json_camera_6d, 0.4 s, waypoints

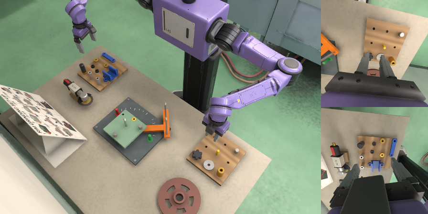R -382 -328 1391, 4 57 82, 45 -74 49, 94. L 217 118 1109, 2 57 82, 75 54 -39, 32. Base. Camera 1965, -4 -57 -82
{"right": {"position": [-0.382, -0.328, 1.391], "rotation": [-0.891, -0.351, 0.289, 0.453, -0.744, 0.492], "gripper": 0.094}, "left": {"position": [0.217, 0.118, 1.109], "rotation": [0.665, -0.623, 0.411, 0.747, 0.537, -0.392], "gripper": 0.032}, "base": [0.000, 0.000, 0.000]}

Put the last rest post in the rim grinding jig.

{"right": {"position": [-0.382, -0.328, 1.391], "rotation": [-0.891, -0.352, 0.288, 0.453, -0.744, 0.491], "gripper": 0.094}, "left": {"position": [0.339, 0.165, 1.152], "rotation": [0.663, -0.632, 0.401, 0.748, 0.530, -0.400], "gripper": 0.032}, "base": [0.000, 0.000, 0.000]}
